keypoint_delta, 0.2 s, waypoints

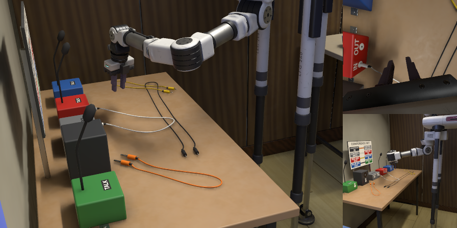R -243 606 1645, -15 98 15, 73 1 68, 30. Base. Camera 703, -2 41 91, 100 5 0

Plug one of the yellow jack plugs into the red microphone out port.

R514500515509500531529500497 B500500500
